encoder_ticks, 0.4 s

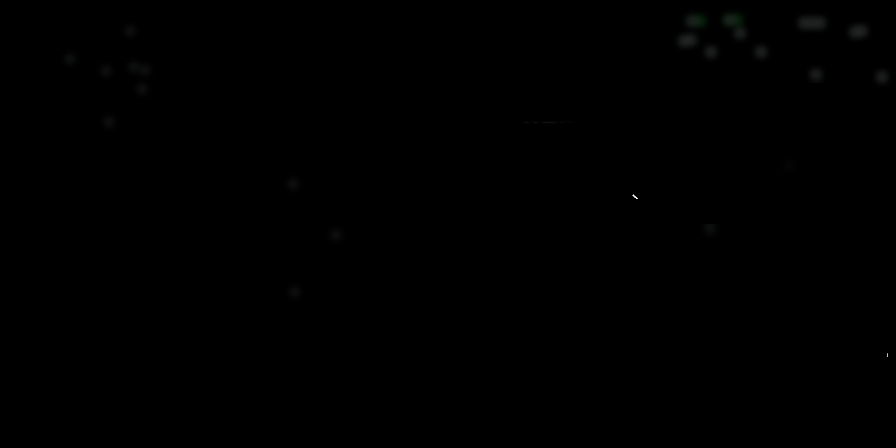R joints -27 205 217 -47 -56 62, 923 321 1303, 78 -28 -56, -34 -94 0, 0. Torso joints 935. Base. Camera 371 1247 1414, 25 -95 -21, -97 -26 3
1742,205,217,1514,1414,2757,0,935,0,0,2048

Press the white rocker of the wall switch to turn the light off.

1726,198,210,1504,1404,2770,40,935,1,0,2046
